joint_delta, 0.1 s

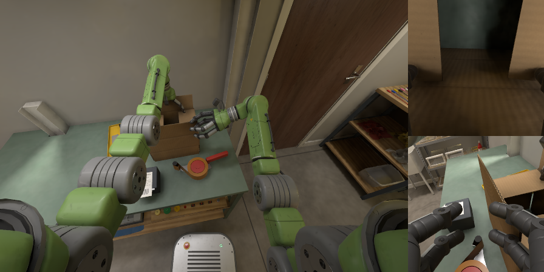R joints 0 -5 80 31 116 -127 69, 516 37 1146, -11 92 -37, 98 5 -17, 29, tips 19 -23 147, 18 23 146, -18 23 147, -18 -22 146. L joints -1 66 1 39 47 -130 -30, 719 185 1057, 4 0 -100, -21 98 -1, 126, tips 19 74 146, 18 -74 146, -18 -74 146, -18 74 147. Torso joints 777. Base. Head 0 52. Camera 109 -1 1617, 61 0 -79, 0 -100 0

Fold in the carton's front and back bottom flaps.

R499503496499497503497499i500500500m500500500r500500500 L501495497503495509495500t501499500i500501500m500500500r500500500 B500500500 E499500
